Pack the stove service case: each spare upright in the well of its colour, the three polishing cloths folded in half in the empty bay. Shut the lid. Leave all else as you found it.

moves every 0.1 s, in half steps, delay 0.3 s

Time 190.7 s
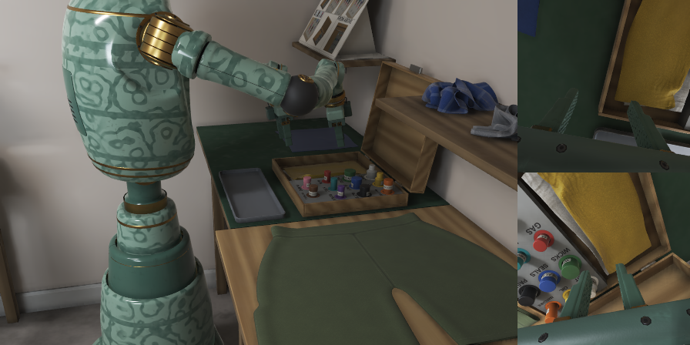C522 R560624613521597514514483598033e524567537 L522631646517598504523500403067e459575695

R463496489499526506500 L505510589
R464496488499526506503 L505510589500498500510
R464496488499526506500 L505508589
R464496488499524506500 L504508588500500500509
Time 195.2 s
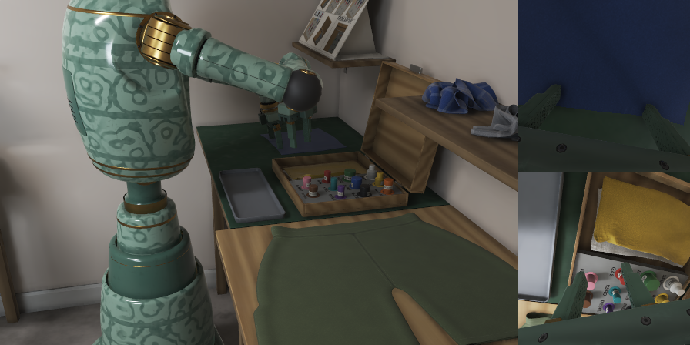C522 R531621604510599499575493566046e525563532 L516653701518598504523500403110e437580711

L456504472
L456504472501500503500
L456504472
L454504471
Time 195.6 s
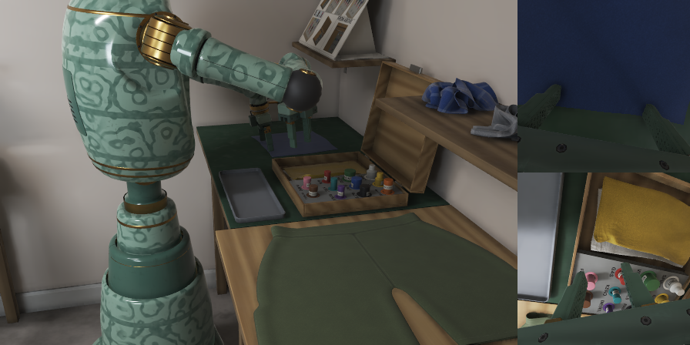C522 R531621604510599499575493566046e525563532 L507653695518598504523499403110e430580714

L454504471
L454504471
L456504472
L454504471
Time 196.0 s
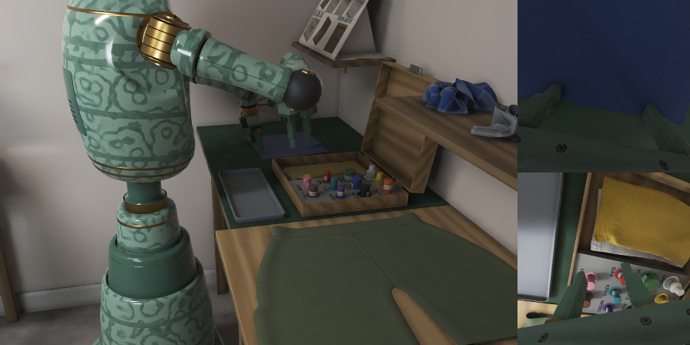C522 R531621604510599499575493566046e525563532 L499653690518598504524499403110e424580716

L454504471
L454504471502500501500
L454504471
L456504472
